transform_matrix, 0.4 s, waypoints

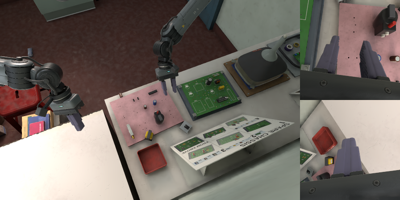R 358 -274 274, 59 -6 -80, -56 -75 -36, 0. L 358 151 113, 61 -17 -78, -26 -97 1, 37. Base. Camera 697 -187 970, -37 24 -90, 55 84 0
right matrix: 0.581 -0.559 0.592 0.358 -0.661 -0.748 -0.057 -0.274 0.475 -0.358 -0.804 0.274; gripper: 0.000
left matrix: 0.750 -0.261 0.608 0.358 -0.199 -0.965 -0.168 0.151 0.631 0.005 -0.776 0.113; gripper: 0.037
base: 0.000 0.000 0.000

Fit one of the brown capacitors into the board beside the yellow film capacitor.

right matrix: 0.583 -0.558 0.591 0.358 -0.661 -0.749 -0.056 -0.274 0.473 -0.358 -0.805 0.274
left matrix: 0.766 -0.158 0.623 0.335 -0.122 -0.987 -0.101 0.041 0.631 0.001 -0.776 0.101
